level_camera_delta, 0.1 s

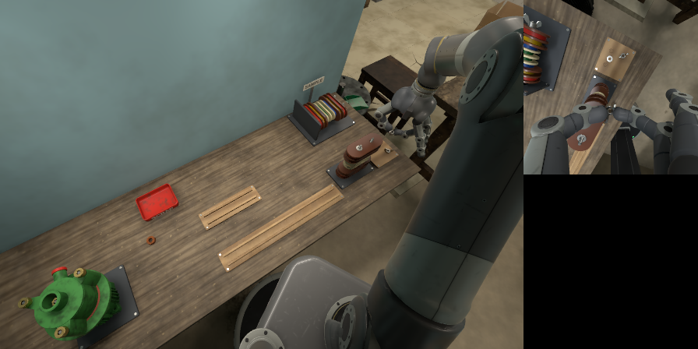R 437 639 532, 0 100 1, 81 0 -58, 8, tips 0 -18 158, 30 100 174, 0 14 160, -30 108 170. Base. Head 29 60. Camera 845, 0 87 50, 100 0 0

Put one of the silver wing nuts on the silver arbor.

R448487476499501501492t500505497i500496502m500491495r500497502
